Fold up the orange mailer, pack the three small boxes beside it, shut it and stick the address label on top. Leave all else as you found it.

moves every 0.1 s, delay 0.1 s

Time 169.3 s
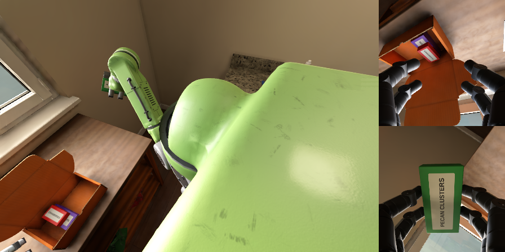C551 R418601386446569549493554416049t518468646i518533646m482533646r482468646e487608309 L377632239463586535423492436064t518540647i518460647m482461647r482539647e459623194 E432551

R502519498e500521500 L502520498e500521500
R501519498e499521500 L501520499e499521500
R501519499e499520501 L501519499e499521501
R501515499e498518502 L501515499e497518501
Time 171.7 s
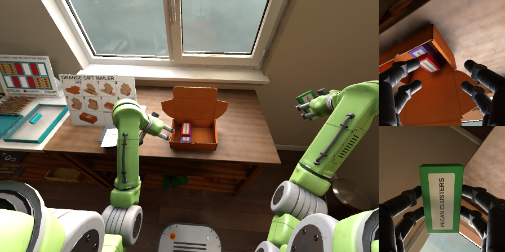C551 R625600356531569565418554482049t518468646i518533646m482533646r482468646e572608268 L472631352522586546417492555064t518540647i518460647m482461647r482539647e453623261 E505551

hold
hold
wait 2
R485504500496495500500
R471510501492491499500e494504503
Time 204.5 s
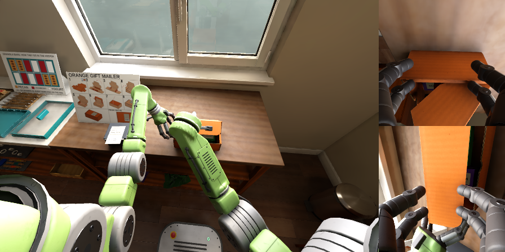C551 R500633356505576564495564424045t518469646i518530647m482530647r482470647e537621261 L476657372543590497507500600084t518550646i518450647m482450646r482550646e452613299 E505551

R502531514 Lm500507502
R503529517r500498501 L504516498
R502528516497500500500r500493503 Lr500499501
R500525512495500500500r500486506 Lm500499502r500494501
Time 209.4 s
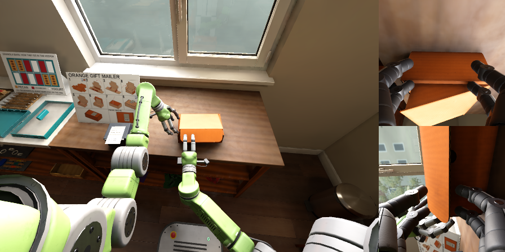C551 R500654352499507600500600493040t518472647i518528647m482528647r482472647e555642236 L480657379543590501499499600084t518550646i518450647m482448645r482549646e453612303 E505551

Rt500504500i500497500m500497500r500503500 Lm500504502
Rt500506500i500495500m500495500r500506500
Rt500506500i500495500m500495500 Lm500504502
Rt500506500i500495500m500495500r500506500 Lr500503502
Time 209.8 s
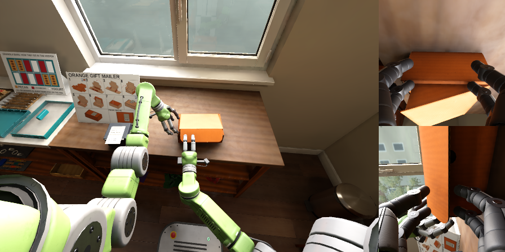C551 R500655352499507600500600493031t518477647i518524647m482524647r482476647e555642236 L479657379543590501499500600084t518550646i518450647m482449646r482549646e453611303 E505551

Rt500506500i500495500m500495500r500506500
Rt500506500i500495500m500495500r500506500 Lm500505503
Rt500506500i500495500m500495500r500506500 Lm500505502
Rt500506500i500495500m500495500r500506500
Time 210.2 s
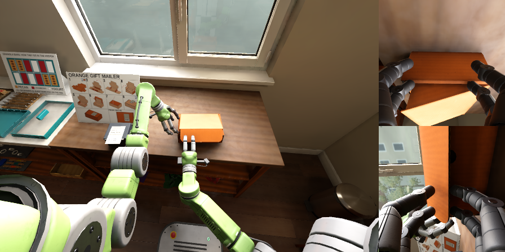C551 R500654352499507600500600493018t518485647i518518647m482519647r482483647e555642236 L479657379543590501499499600084t518550646i518450647m482449647r482549647e453611303 E505551

Rt500506500i500495500m500495500r500506500
Rt500506500i500495500m500495500r500506500
Rt500506500i500495500m500495500r500506500 Lm500505501r500504500
Rt500506500i500495500m500495500r500506500
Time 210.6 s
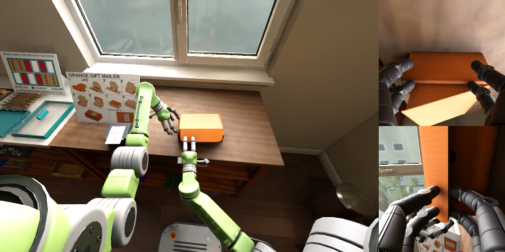C551 R500654352499507600500600493006t518491647i518513647m482513647r482490647e555642236 L479657379543590501499499600084t518550646i518450647m482449647r482549647e453611303 E505551

Rt500501500i500499500m500499500r500506500 Lm500506501
Rt500507496i500491496m500491496r500508496
Rt500513493i500482491m500482491r500515491
Rt500517490i500476487m500475487r500522486
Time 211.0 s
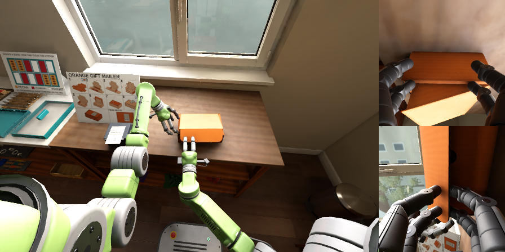C551 R500654352499507600500600493002t518494647i518512646m482512646r482493647e555642236 L479657379543590501499500600084t518550646i518450647m482450647r482550647e453611303 E505551

Rt500516492i500477489m500477489r500522488
Ri500478489
Rt500514493
hold
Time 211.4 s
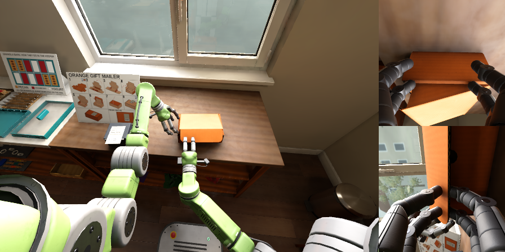C551 R500654352499506600500600494000t518494646i518510646m482510646r482493646e555642236 L479657379543590501499500600084t518550646i518450647m482450646r482550647e453611303 E505551

hold
R501492504
R501482505
R501477506
R500476508
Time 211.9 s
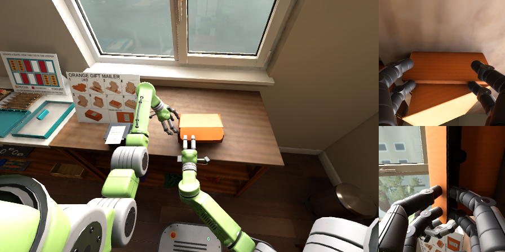C551 R500648353499507600500600493000t518494646i518509645m482509646r482494646e555641236 L480657379543590501499500600084t518550646i518450647m482450646r482550647e453611303 E505551

R501476510t500515492i500481491m500481490r500520489
R501476513501500500500
R500478517504500500500 Lr500502501
R501483520508500501500 Lm500505502
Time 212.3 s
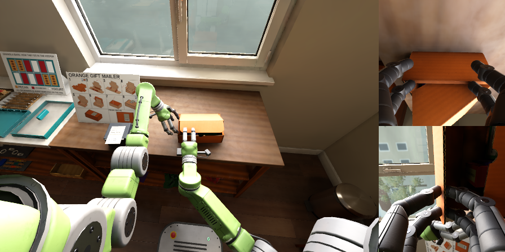C551 R500637358499504600500600496000t518494646i518508645m482508645r482494646e552640239 L479657379543590501499500600084t518550646i518450647m482450646r482550647e453611303 E505551

R501496521511500501500i500483492m500483492
R501509520513500500500
R500516519510500500500 Lr500502500
R500518518506500500500
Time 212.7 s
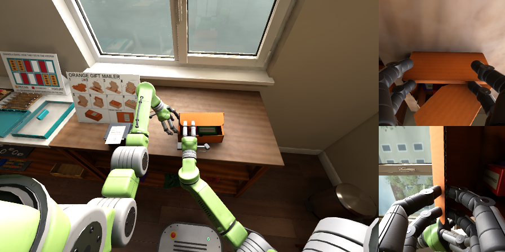C551 R500637365499487599500599513000t518494646i518509645m482509645r482494646e549643244 L480657379543590501499500600084t518550646i518450647m482450647r482550647e453611304 E505551

R501516518
R501515518500500500500i500480490m500480490
R501512513 Lm500504501
R501509508i500478488m500478488
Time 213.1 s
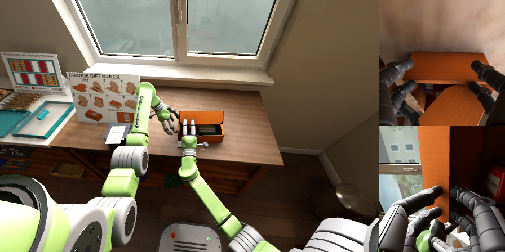C551 R500640370499481598499598519001t518495646i518511647m482511647r482492645e546644248 L479657379543590500500500600084t518550646i518450647m482451647r482551646e453611304 E505551

Lm500503501r500500501
hold
Lm500502501r500499501
hold
Rt500511495i500482491m500482491r500516493 Lr500499501
R501510505t500504498i500494497m500494497r500506498 Lr500498501
R501511505t500499500i500501500m500501500r500499500 Lm500502502
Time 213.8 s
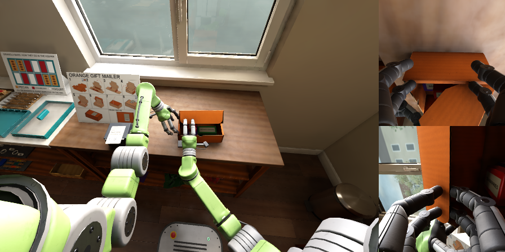C551 R500640370499481598500598519001t518494646i518511647m482511647r482492645e546644248 L479657380543590501499500600084t518550646i518450647m482451646r482551647e453611304 E505551

R501510505496500500500t500499500i500501500m500501500r500499500 Lm500502502
R501507504495500500500 Lm500502502
R501505504492501500500i500500499m500500499
R501506503490501500500t500499499i500501499m500501499r500498500 Lm500503501r500499500
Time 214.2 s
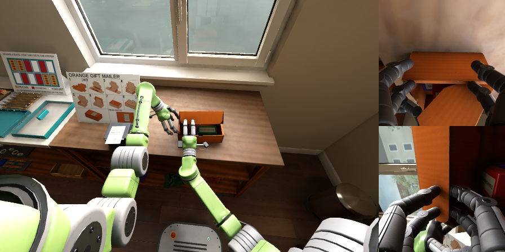C551 R500641370499485599500599515008t518491647i518514648m482514648r482489645e546644247 L480657379543590501499500600084t518550646i518450647m482449647r482550647e453611303 E505551

R501506502488500500500t500491499i500507498m500507498r500491501
R501506501486500500500t500495499i500501498m500501498r500496501
R501504501485500500500t500491500i500505499m500505499r500491501
R501503500484500500500t500495500i500503500r500493501 L502514498r500500501
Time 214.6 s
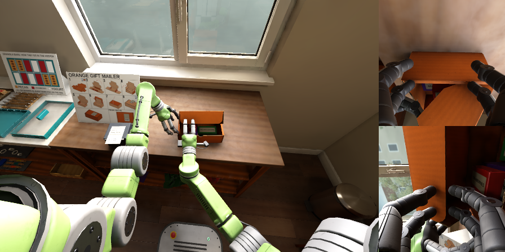C551 R500643370499502600500600498019t518484646i518518646m482518646r482481646e547641246 L480657379543590500499500600084t518550646i518450647m482449646r482549646e453611303 E505551

R501503499483500500500t500492500i500507500m500507500r500489500
R501502499482500500500t500497500i500503500m500503500e497492505 Lm500504501
R501502499482501500500t500495500i500505500m500505500r500491499
R500502499481500500500t500496501i500504501m500504501r500493500 Lm500505501
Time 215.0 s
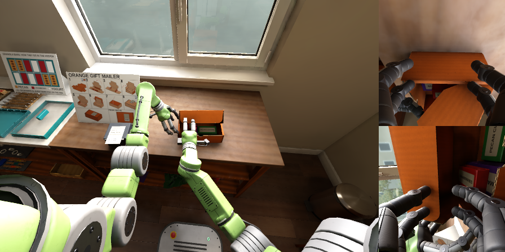C551 R500644369499525597500597475032t518476646i518524646m482524646r482471646e546637248 L480657379543590501499500600084t518550646i518450647m482449646r482549646e453611303 E505551

R500502498481500500500t500494500i500506500m500506500r500492500
R501503497481500500500t500494500i500505500m500505500r500498500 Lm500505502
R501504497481500500500t500494500i500505500m500505500r500501500 Lr500501502
R500505497482500500500i500505500m500505500r500502501
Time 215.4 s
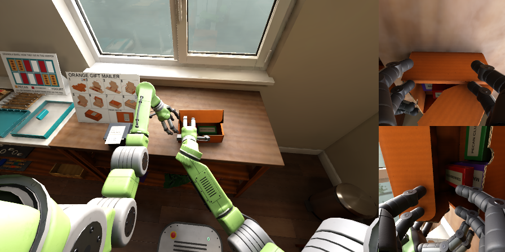C551 R500644367499549587500587451045t518468646i518529647m482529647r482462646e543632252 L479657379543590501499500600084t518550646i518450647m482449646r482550646e453611303 E505551

R500507496484500500500i500504500m500505500 Lm500505502
R501510496486500500500t500498500i500505500m500505500r500500501 Lr500501501
R501512497491500499500i500503500m500503500r500499501
R501514498 Lm500506501
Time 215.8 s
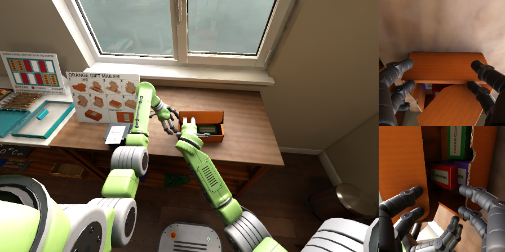C551 R500647364499565576500576435054t518465646i518535647m482535647r482464646e541629256 L480657379543590501499499600084t518550646i518450647m482449647r482549647e453611303 E505551

R501515499500500500500
R502514501503500500500
R501512502504500500500r500499500
R501509501504500500500 Lr500502500
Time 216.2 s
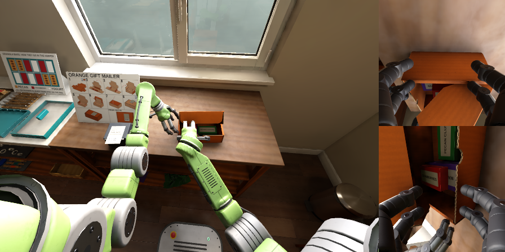C551 R500652363499564577500577436055t518464646i518535647m482536647r482464647e543631253 L479657379543590501499499600084t518550646i518450647m482449646r482550647e453611303 E505551

R501506501
Rr500497500
R500501502
Lm500507502
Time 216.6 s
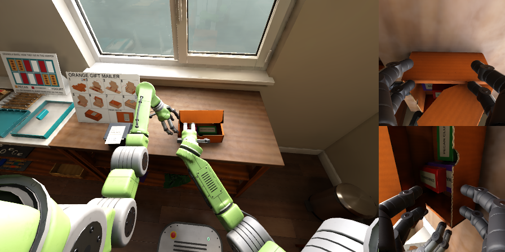C551 R500654363499561579500579439055t518464646i518535647m482536647r482463647e543632252 L479657379543590501499500600084t518550646i518450647m482449646r482550646e453611303 E505551

R500501501t500503500i500498500m500497500r500502500
R501500493500500500500i500496500m500496500r500504500
R501498484501501500500t500508499i500488498m500488498r500512498
R501497480501501500500t500514497i500479495m500480495r500521495
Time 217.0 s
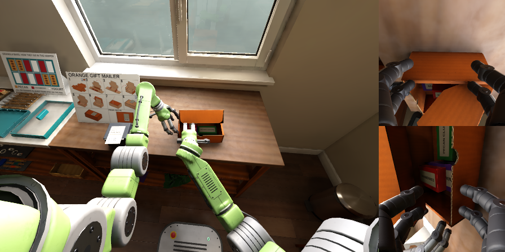C551 R500653360499561579500579439050t518467646i518533647m482533647r482465647e545632249 L480657379543590500499500600084t518550646i518450647m482449647r482549646e453611303 E505551

R501495479501500500500t500501500i500499500m500499500r500501500
R501494480502500500500m500506502r500496502 Lm500508501
R501490481502501500500 Lr500503501
R502480484503501500500
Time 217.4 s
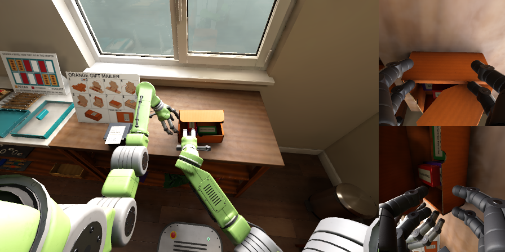C551 R500651351500559581500581441041t518471646i518528646m482528646r482471646e549632243 L479657379543590500499500600084t518550646i518450647m482449647r482550646e453611303 E505551

R503469488504500500500r500499500
R503461494503500500500
R504456500502500500500 Lm500508501
R504455510
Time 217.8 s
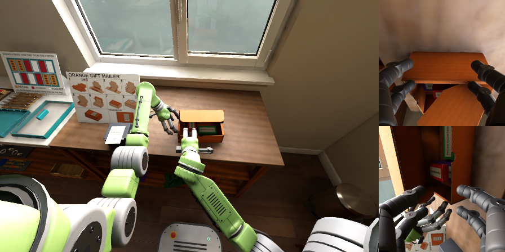C551 R501636346500554584500584446044t518469646i518530646m482530647r482470647e549629242 L479657379543590501499500600084t518550646i518450647m482450646r482550646e453611303 E505551

R504457519499500500500
R504467527496500500500 Lm500508502
R504479529495500500500
R503490520496500500500
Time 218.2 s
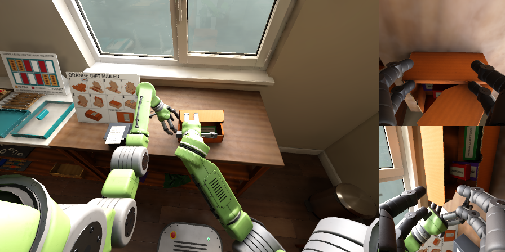C551 R502619354500557582500582443045t518469646i518530646m482530647r482470647e542623253 L480657379543590501499500600084t518550646i518450647m482450646r482550646e453611303 E505551

Lr500502501
hold
hold
Lr500503501
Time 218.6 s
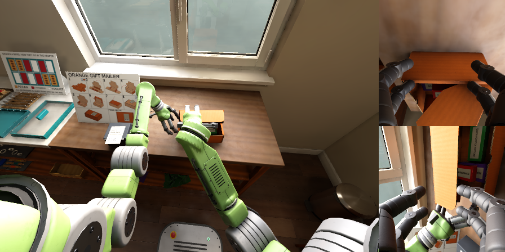C551 R503618357500559581500581441045t518469646i518530646m482530647r482470647e541622254 L479657379543590501499500600084t518550646i518450647m482449647r482550647e453611303 E505551

R500501502 Lm500509501
R500502504
R501502505
hold
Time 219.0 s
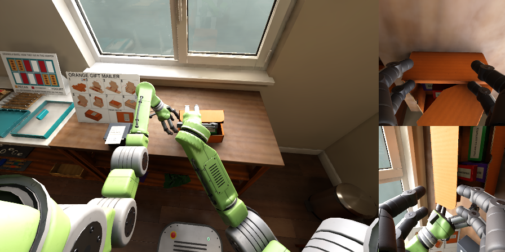C551 R503618358500559581500581441045t518469646i518530646m482530647r482470647e541622255 L480657379543590501499500600084t518550646i518450647m482450647r482550647e453611303 E505551

R501502502
hold
hold
R501501510492500500500t500495500i500505500m500505500r500495500
R501500519484500500500t500492500i500509500m500509500r500491500
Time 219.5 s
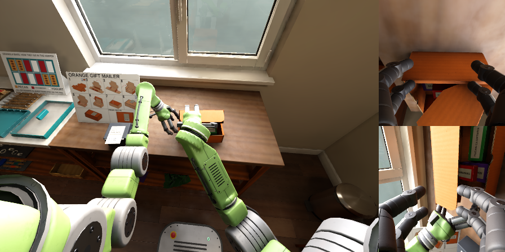C551 R502619358500560580500580440045t518469646i518530646m482530647r482470647e540621257 L479657379543590501499499600084t518550646i518450647m482450646r482550647e453611303 E505551

R501498523481500500500
R501498523481500500500 Lr500502500
R501498522481500501500
R502499521481500501500
